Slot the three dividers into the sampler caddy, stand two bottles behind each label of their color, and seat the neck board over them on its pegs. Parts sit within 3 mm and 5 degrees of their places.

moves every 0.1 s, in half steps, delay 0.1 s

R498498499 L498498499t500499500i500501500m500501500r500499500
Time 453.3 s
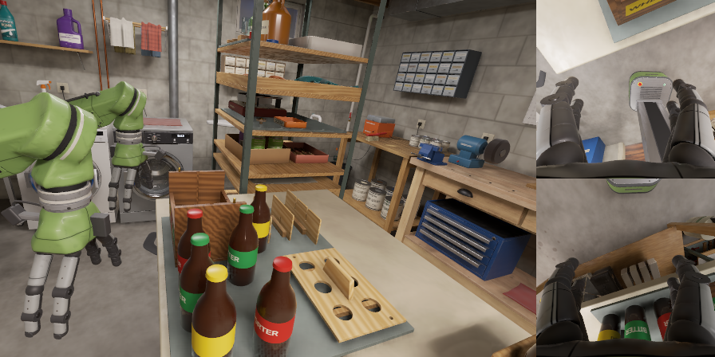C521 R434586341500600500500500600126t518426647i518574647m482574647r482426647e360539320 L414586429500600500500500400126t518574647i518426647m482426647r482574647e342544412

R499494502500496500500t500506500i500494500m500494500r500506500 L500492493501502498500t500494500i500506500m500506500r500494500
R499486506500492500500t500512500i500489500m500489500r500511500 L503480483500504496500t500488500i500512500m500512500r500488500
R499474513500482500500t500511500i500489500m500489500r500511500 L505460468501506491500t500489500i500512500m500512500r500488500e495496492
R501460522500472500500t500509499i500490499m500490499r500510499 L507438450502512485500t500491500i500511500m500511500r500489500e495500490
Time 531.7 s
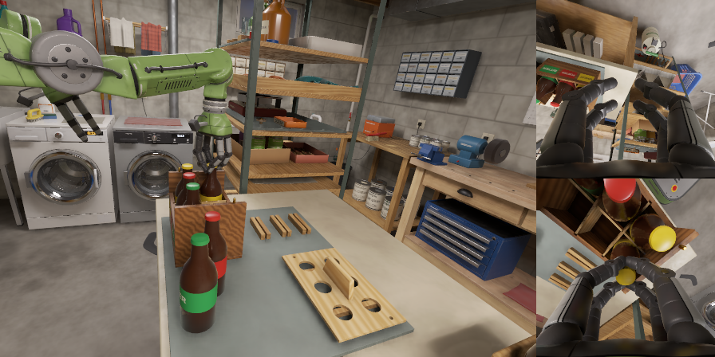C521 R468562433499600500409499541000t519495647i518506647m482504647r482494646e413504379 L384548439541590516445510583023t519520646i518480647m482480646r482520646e299538410

R498498496t499492499i500504498m500505498r500495499
R498494496t499485500i500517500m500519500r500483501
R498482496t499483501i500519501m500520501r500483502
R498464496t500486501i500518501m500519502
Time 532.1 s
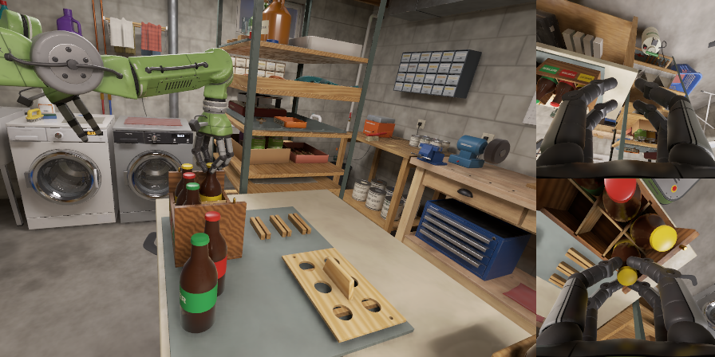C521 R468561433499600500409499541013t518485646i518514646m482513646r482485646e413503379 L384548439541590516445510583023t519520646i518480647m482480646r482520646e299538410

R496446491t500493500i500508500m500509500r500494500
R497430486m500502500
R500438472e503468488
R502456454i500499500e498480476 Le500498500
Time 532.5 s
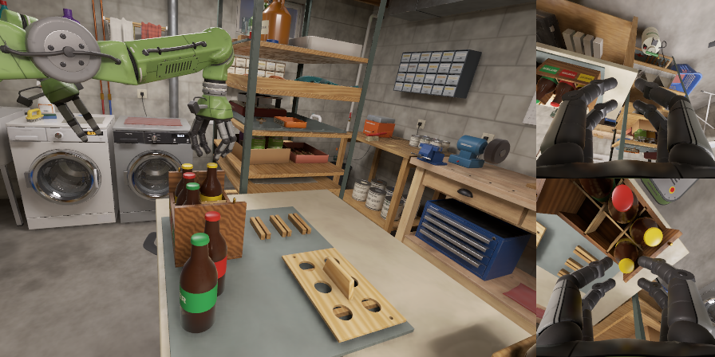C521 R468549431500600501409499541034t518475646i518525647m482526647r482476646e413499378 L384548439541590516445510583023t519520646i518480647m482480646r482520646e299538410

R505476430
R507490411
R514500399
R519506395
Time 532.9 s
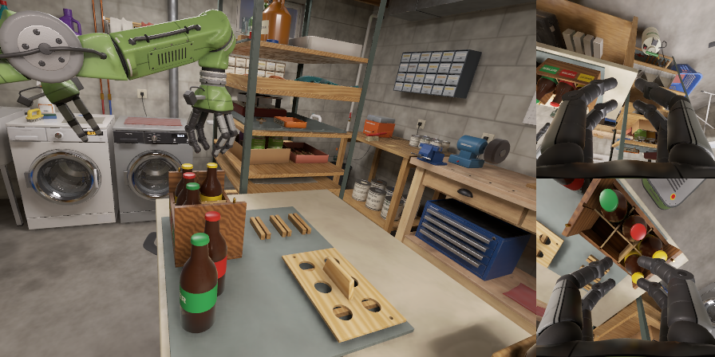C521 R469545416500600501409499541034t518475646i518524647m482525647r482476646e411499370 L384548439541590516446510583023t519520646i518480647m482480646r482520646e299538410

R522510394
R521512396
R522514394
R521516396
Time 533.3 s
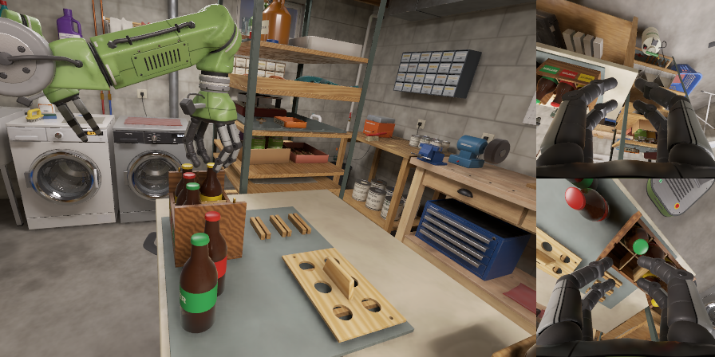C521 R474547394500600501409499541034t518475646i518524647m482525647r482476646e410503357 L384548438541590516446510583023t519520646i518480647m482480646r482520646e299538410

R520518398
R517520403
R516520416
R512520435498498499500
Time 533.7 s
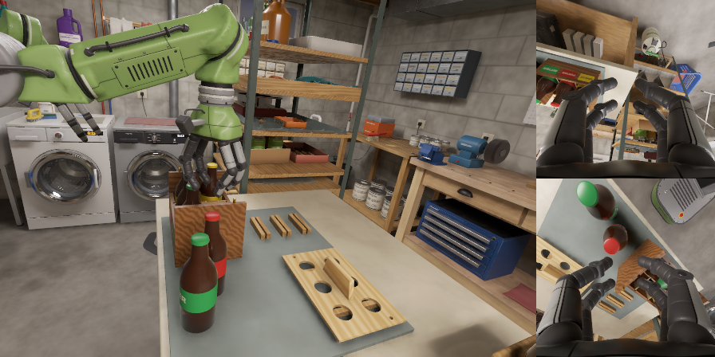C521 R478551373499600501409499541034t518475646i518524647m482525647r482476646e409507346 L384548438541590516446510583023t519520646i518480647m482480646r482520646e299538410

R506518459
R501514482
R499508495
hold
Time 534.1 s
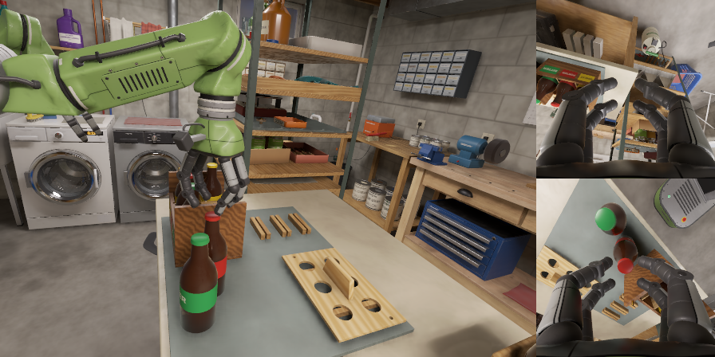C521 R480555365500600500408499540034t518475646i518524647m482525647r482476646e409510342 L384548438541590516445510583023t519520646i518480647m482480646r482520646e299538410

hold
hold
R499506502t500502500i500497500m500497500r500502500
R499516502500502500500t500505500i500495500m500495500r500504500
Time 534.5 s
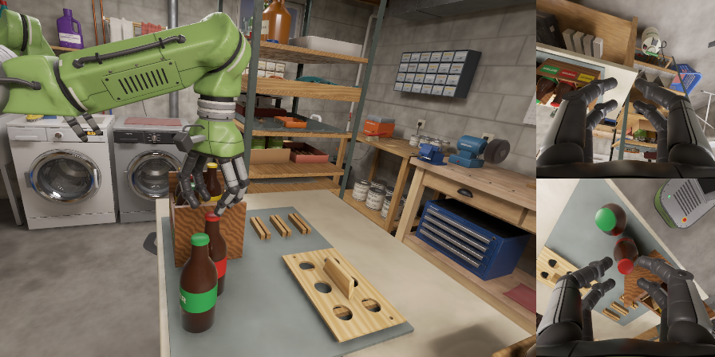C521 R480555365500600500408500540033t518475646i518524647m482525647r482476646e409510342 L384548438541590516445510583023t519520646i518480647m482480646r482520646e299538410

R499524502i500495500m500495500r500504500
R499528502t500505500i500495500m500495500r500504500
R497526501t500505500i500495500m500495500r500504500
R497520501i500495500m500495500r500504500
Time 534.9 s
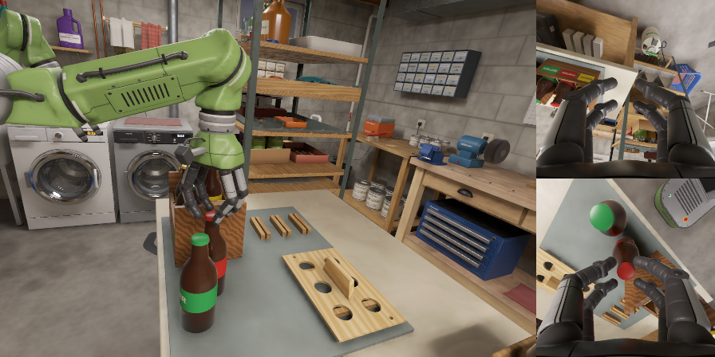C521 R480561366499600500409499541022t518481646i518519647m482519647r482480646e409513342 L384548438541590516445510583023t519520646i518480647m482480646r482520646e299538410

R497514498t500505500i500495500m500495500r500504500
R498508499t500504500i500495500m500495500r500504500
Rt500505500i500495500m500495500r500504500
Rt500504500i500495500m500495500r500504500
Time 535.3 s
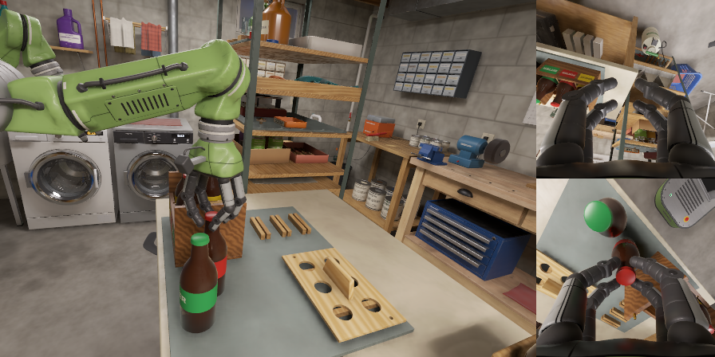C521 R480564366499600500409499541009t518487646i518512647m482513647r482485646e409515342 L384548438541590516445510583023t519520646i518480647m482480646r482520646e299538410

Rt500504500i500495500m500495500r500504500
Rt500504500i500495500m500495500r500504500
Rt500505500i500495500m500495500r500504500
Rt501500500m500495500r500504500
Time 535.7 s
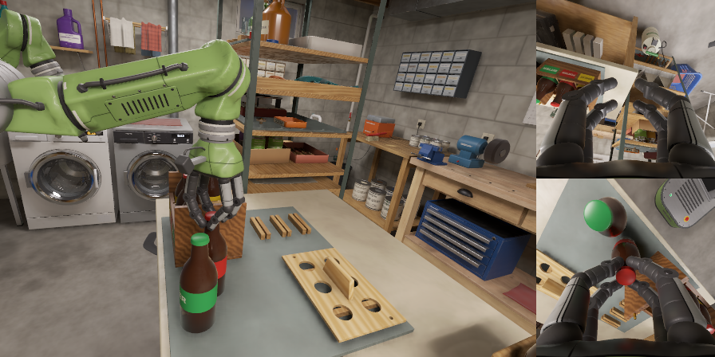C521 R480564366500600500409500541001t518491647i518508647m482508647r482489646e409515342 L384548438541590516445510583023t519520646i518480647m482480646r482520646e299538410

R498496499t500499500r500505500
R498484499i500497499r500505500
R498466499t500505498i500494497m500493497r500504498
R499434502t500511495i500485492m500484492r500513493
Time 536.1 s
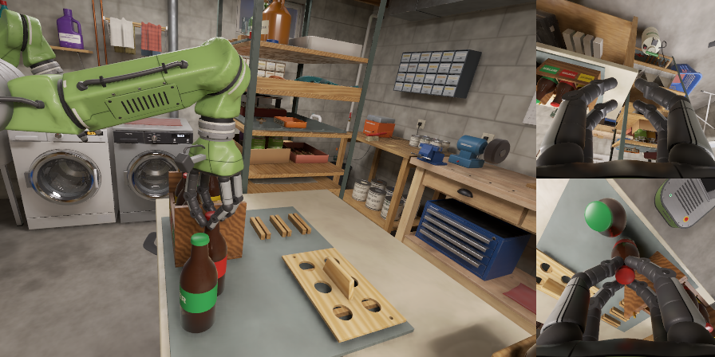C521 R480561366499600500409499541000t519491647i518506647m482507648r482492648e409514342 L384548438541590516445510583023t519520646i518480647m482480646r482520646e299538410

R497404505499500497500t500517492i500477487m500476486r500521488
R496390514t500517492i500476487m500476486r500523488
R495390523r500522488
R498392534
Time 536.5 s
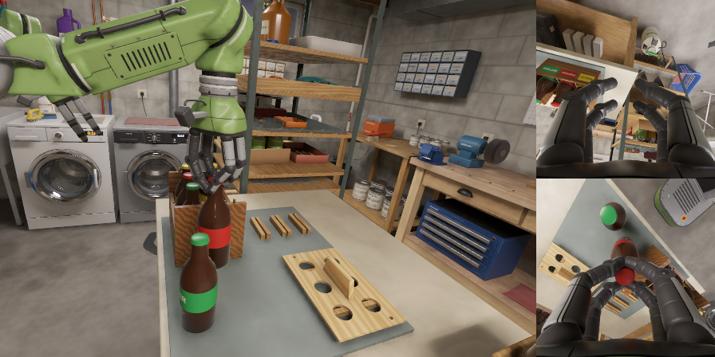C521 R480544368501600500409501541000t519494646i518504646m482504646r482493646e409505343 L384548438541590516445510583023t519520646i518480647m482480646r482520646e299538410

R502396543501500498500t499515492e519434526
R501408557i500477487
R499420567501500498500
R495440579
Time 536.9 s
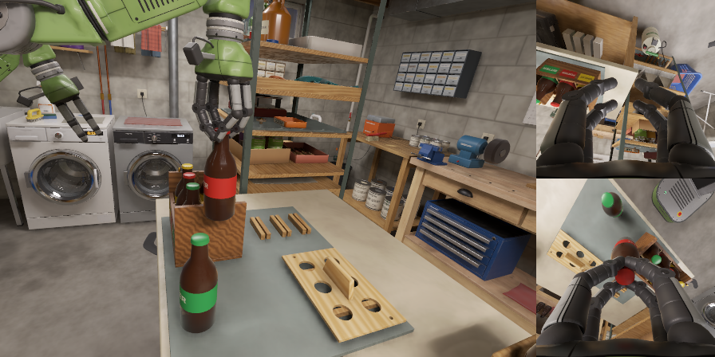C521 R481524379501600500409501541000t519494646i518504646m482504646r482493646e413490349 L384548438541590516445510583023t519520646i518480647m482480646r482520646e299538410

R491460588
R488486598502500501500
R487508599502500501500
R481530594
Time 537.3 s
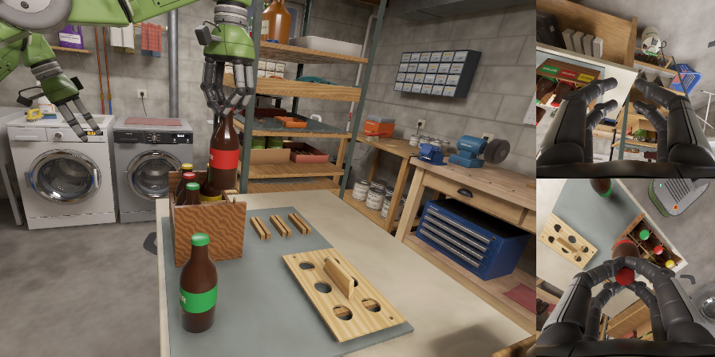C521 R480518398500600500409500541000t519494646i518504646m482504646r482493646e417482359 L384548438541590516445510583023t519520646i518480647m482480646r482520646e299538410

R476544582e500538547
R475556560502500501500e494542534
R479560539e492542521
R486560520e490538508
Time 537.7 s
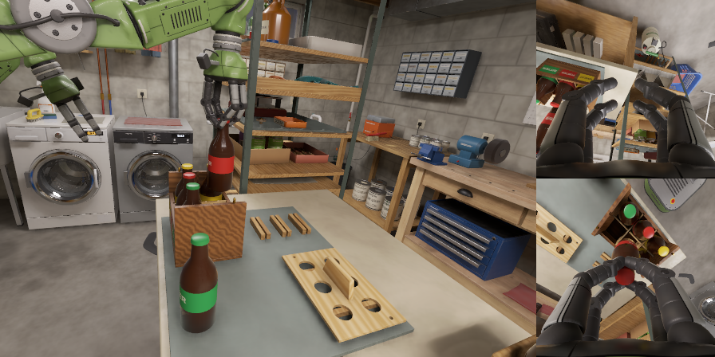C521 R475530415499600500409499541000t519494646i518504646m482504646r482493646e417490371 L384548439541590516446510583023t519520646i518480647m482480646r482520646e299539410

R493552508
R497534501
R497518498
R497506498
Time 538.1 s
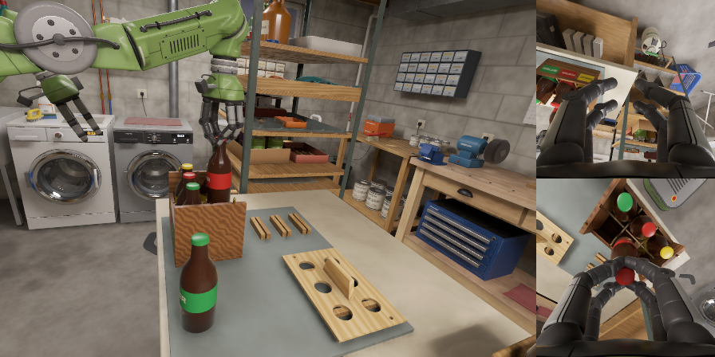C521 R475539417499600500409499541000t519494646i518504646m482504646r482493646e416495371 L384548438541590516445510583023t519520646i518480647m482480646r482520646e299539410

hold
hold
hold
hold
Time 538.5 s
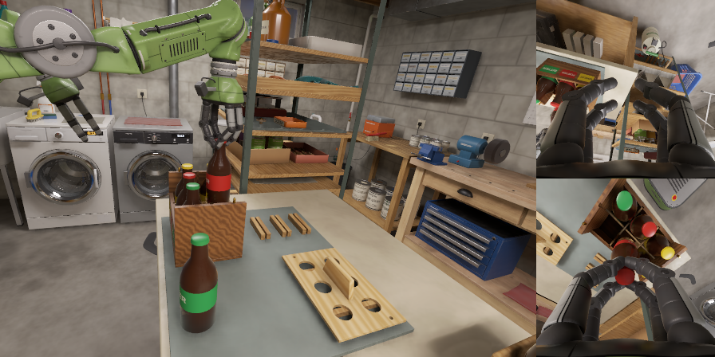C521 R475540417499600500409499541000t519494646i518504646m482504646r482493646e416497371 L384548439541590516445510583023t519520646i518480647m482480646r482520646e299539410

hold
R498494492
hold
hold
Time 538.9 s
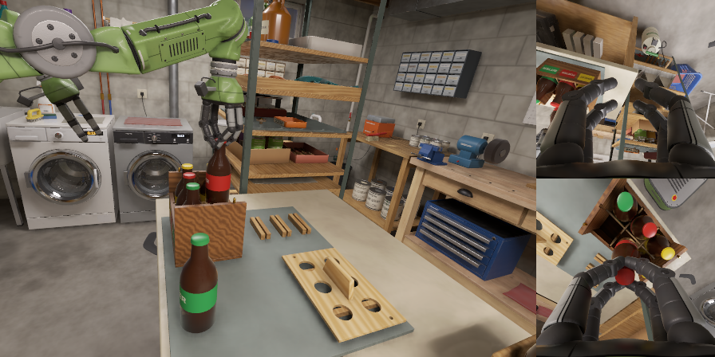C521 R475540416499600500409499541000t519494646i518504646m482504646r482493646e416497370 L384548439541590516445510583023t519520646i518480647m482480646r482520646e300539410

hold
R497498498
R495500497498500499500
R496504495
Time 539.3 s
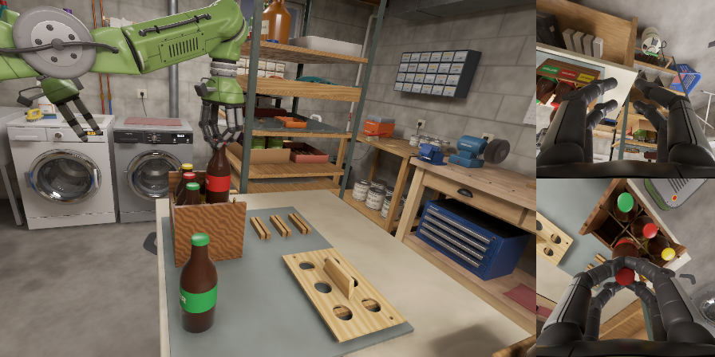C521 R475540416499600500409499541000t519494646i518504646m482504646r482493646e416497370 L384548439541590516445510583023t519520646i518480647m482480646r482520646e299539410

R498508496
R498512496
R497518498
R497532498
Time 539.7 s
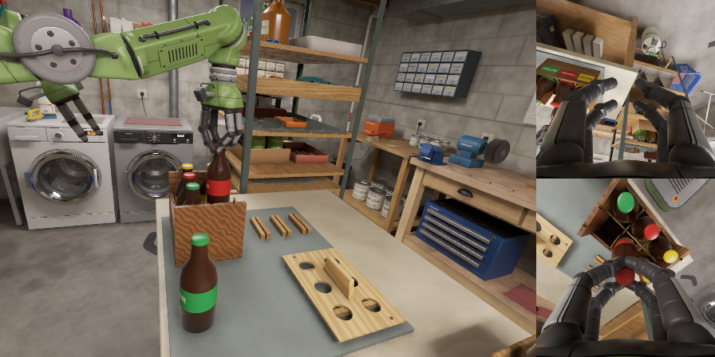C521 R475543416500600499409500541000t519494646i518504646m482504646r482493646e415499370 L384548439541590516445510583023t519520646i518480647m482480646r482520646e300539410

R497546498
R497554498
R498554496
R498542496
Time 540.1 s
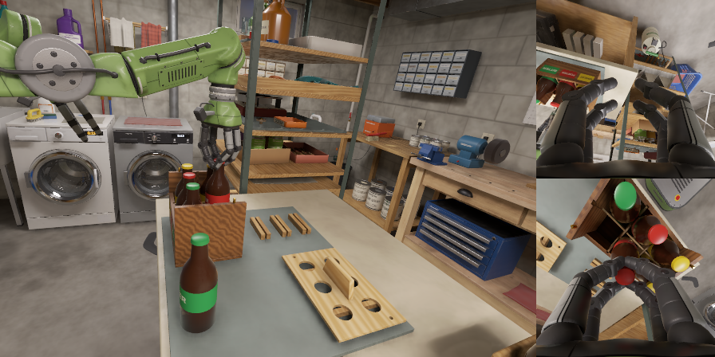C521 R475554416500600499409500541000t519494646i518504646m482504646r482493646e415506370 L384548439541590516445510583023t519520646i518480647m482480646r482520646e300539410

R497526498
R497514498
R497510498
R498506496
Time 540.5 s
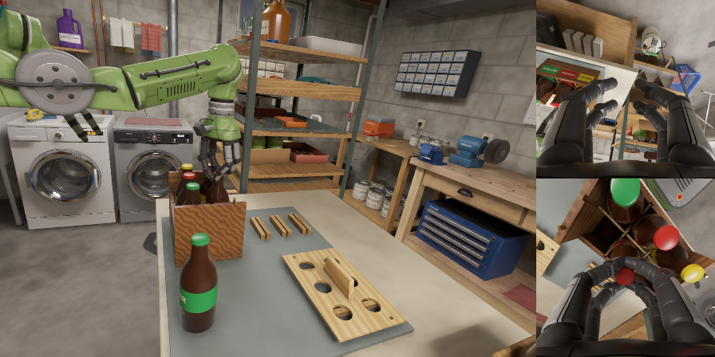C521 R475561416500600499409500541000t519494646i518504646m482504646r482493646e414511370 L384548439541590516445510583023t519520646i518480647m482480646r482520646e299539410

R498504496
hold
hold
R498502496i500478487m500478487r500520488
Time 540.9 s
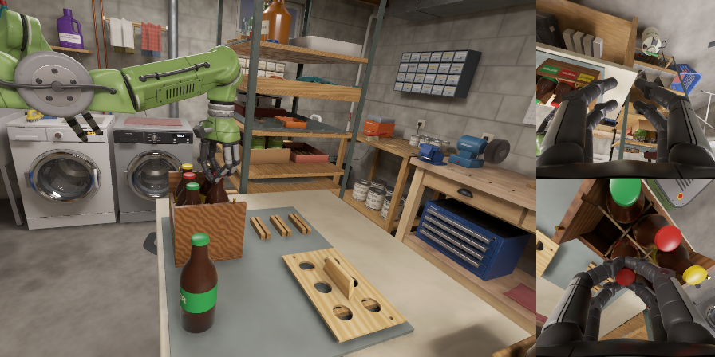C521 R475562416500600500409500541000t519494646i518504646m482504646r482493646e414512369 L384548439541590516445510583023t519520646i518480647m482480646r482520646e300539410

Rt499507495i500487492m500487492r500512493
R498500496t499493499i500506498m500506498r500495499
R498496496t499483501i500519501m500519501r500484501
R498482499t500483501i500520501m500520501r500483501
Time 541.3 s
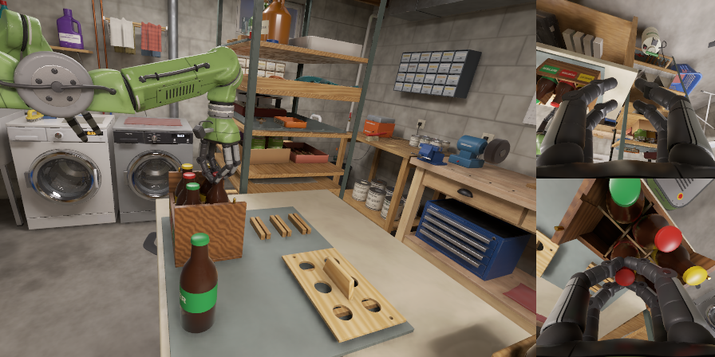C521 R474562416500600499409500541000t519491645i518506645m482506645r482492645e414512369 L384548439541590516445510583023t519520646i518480647m482480646r482520646e300539410

R498464499i500519502m500518502r500486502
R497444493i500509500
R497430486i500502500m500503500
R496438472m500499500
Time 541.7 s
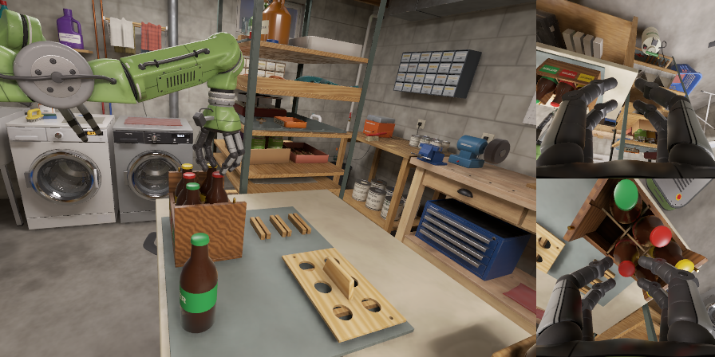C521 R475553415500600500409500541035t519475646i518526647m482526647r482476647e414508370 L384548439541590516445510583023t519520646i518480647m482480646r482520646e300539410

R495456455
R497478428
R499492408e484496446 Le502502501
R500502395
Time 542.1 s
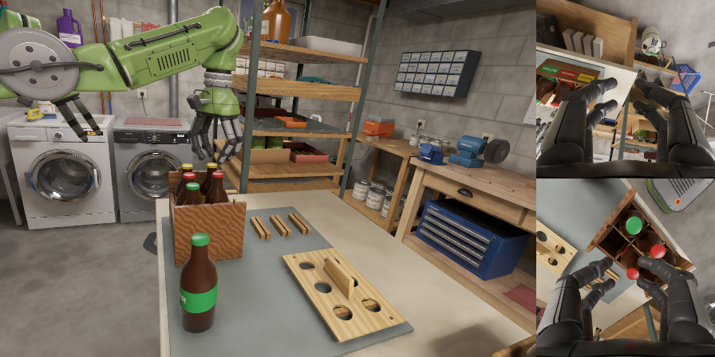C521 R474545404500600500409500541034t519475646i518525646m482525647r482476647e413505364 L384548439541590516446510583023t519520646i518480647m482480646r482520646e300539410

R503506390
R505512391
R509512393
R509514393
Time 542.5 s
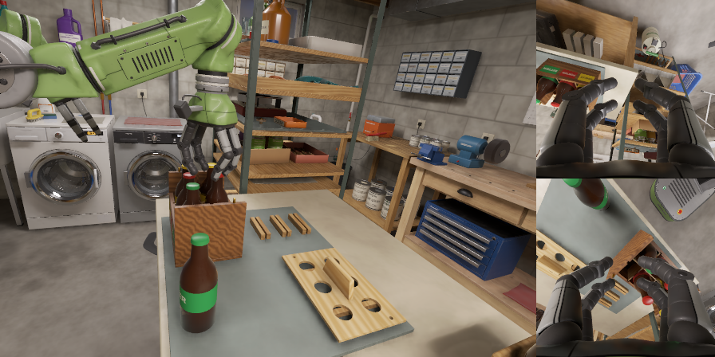C521 R475547381500600500409500541034t519475646i518525646m482524647r482476647e409507351 L384548438541590516446510583023t519520646i518480647m482480646r482520646e300539410

R510514394
R509516396
R507518399
R506518413
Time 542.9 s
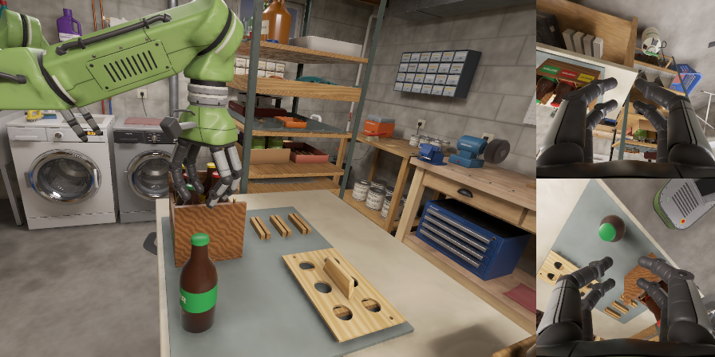C521 R478550359500600500409500541034t519475646i518525646m482524647r482476647e407510340 L384548438541590516446510583023t519520646i518480647m482480646r482520646e300539410

R505518430
R503518457
R500516481
R499508495
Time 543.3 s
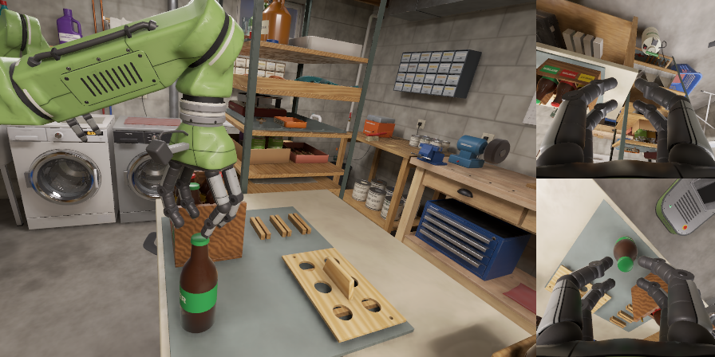C521 R479554346500600500409500541034t519475646i518525646m482524647r482476647e406512334 L384548438541590516445510583023t519520646i518480647m482480646r482520646e300539410

hold
hold
R497498501
hold
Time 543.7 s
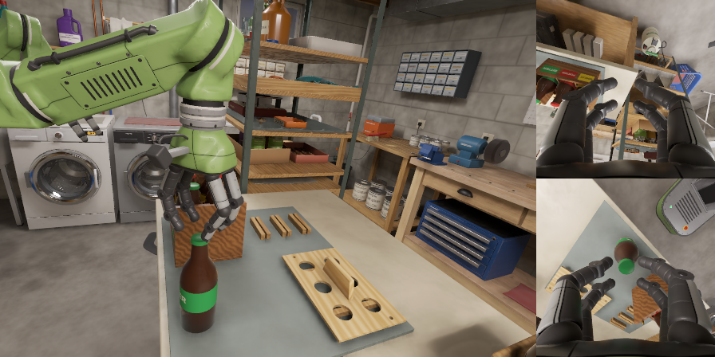C521 R479555346500600500409500541034t519475646i518525646m482524647r482476647e406513333 L384548438541590516445510583023t519520646i518480647m482480646r482520646e300539410

hold
R499500502
R498500503
hold
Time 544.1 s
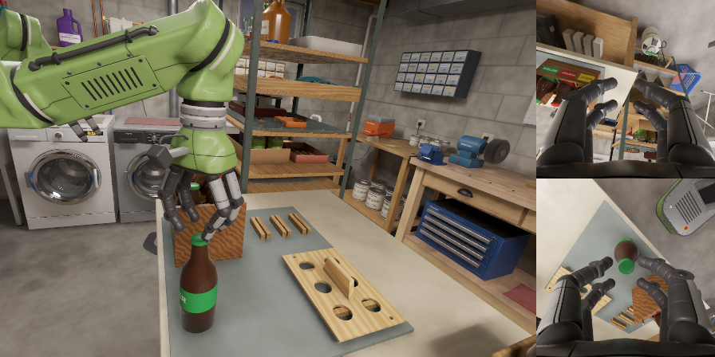C521 R479555346500600500409500541034t519475646i518525646m482524647r482476647e406513334 L384548438541590516445510583023t519520646i518480647m482480646r482520646e300539410

hold
hold
R497506501t500504501i500495500m500494500r500506500
R497514501501498498500
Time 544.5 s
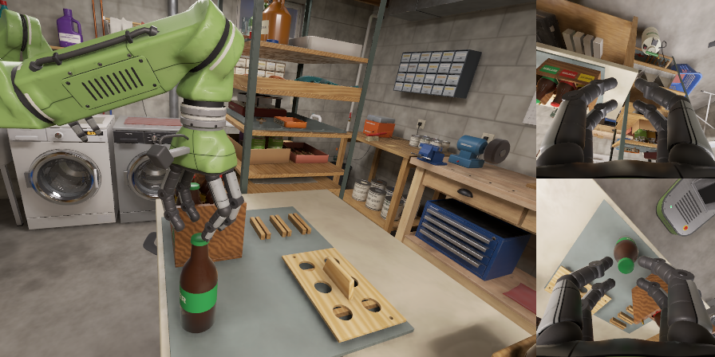C521 R479556346500600500409500541032t519476646i518524646m482523647r482476647e406514334 L384548438541590516445510583023t519520646i518480647m482480646r482520646e300539410

R497522501t500504500i500495500
R497528501t500506500i500495500m500494500r500506500
R497526501i500495500m500494500r500506500
R498520499t500505500i500495500m500494500r500506500
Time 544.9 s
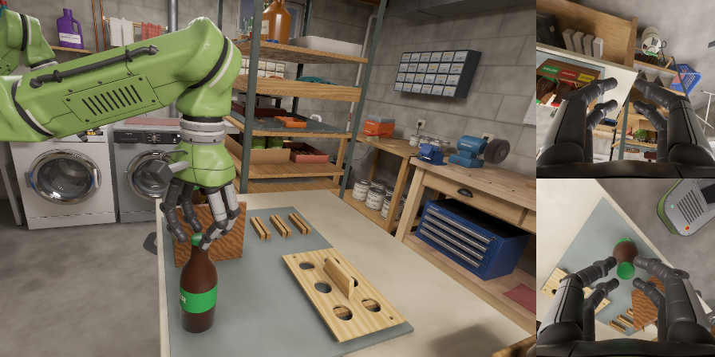C521 R479561347500600500408500540021t519482647i518519647m482517647r482483647e405517334 L384548438541590516445510583023t519520646i518480647m482480646r482520646e300539410

R498514499t500505500i500495500m500494500r500506500
Rt500505500i500495500m500494500r500506500
R496502500t500505500i500495500m500494500r500506500
Rt500505500i500495500m500494500r500506500
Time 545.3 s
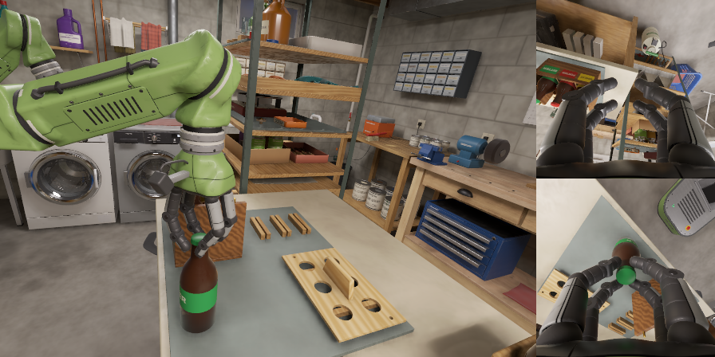C521 R479563347500600500408500540009t519488647i518513647m482510647r482490647e405519333 L384548438541590516445510583023t519520646i518480647m482480646r482520646e300539410

Rt500505500i500495500m500495500r500505500
Rt500505500i500495500m500496499e503490499
Rt500505500i500495500
Rt500505497i500494497m500491496r500509496
